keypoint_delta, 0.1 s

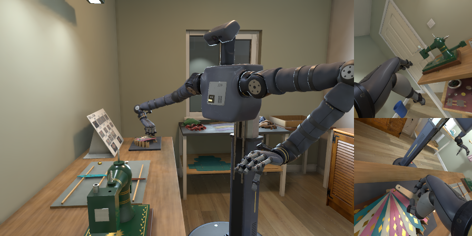R -199 389 1620, -2 100 0, 80 1 -60, 7, tips 17 30 106, 18 61 108, 6 44 71, -10 41 62, -21 39 56. L 222 307 685, -60 70 -39, 58 72 39, 96, tips 15 12 123, 21 -106 124, 4 -106 125, -13 -107 122, -28 -104 102. Base. Camera 459, 0 16 99, 100 1 0

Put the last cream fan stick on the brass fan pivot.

R501506505501500492493500498t500501500i500499500m500500501r500500500l500500500 L500500500 B500500500
